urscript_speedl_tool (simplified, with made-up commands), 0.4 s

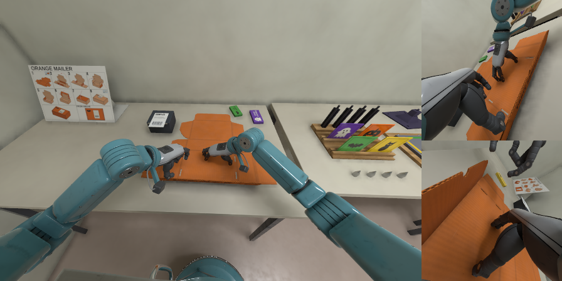R 30 523 367, 3 98 19, -96 -3 28, 96, tips 14 -10 122, 21 100 126, 4 105 125. L -112 431 276, 5 99 10, -52 11 -85, 41, tips 15 -9 116, 15 -86 119, 6 -44 74. Base. Head 5 47. Camera 538, 0 73 68, 100 0 0

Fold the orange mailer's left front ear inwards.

right: speedl(in_tool([0.000, 0.000, 0.000, 0.00, 0.00, 0.00]), a=5)
right: rq_move(34)
right: set_thumb([0.000, 0.000, 0.000])
right: set_index([0.000, 0.000, 0.000])
right: set_middle([0.000, 0.000, 0.000])
left: speedl(in_tool([-0.120, 0.066, -0.019, 0.06, 0.05, 0.96]), a=5)
left: rq_move(134)
left: set_thumb([0.000, 0.002, 0.003])
left: set_index([0.000, 0.000, 0.000])
left: set_middle([0.000, 0.000, 0.000])
set_base([0.000, 0.000, 0.000])
set_head([0.00, 0.00])
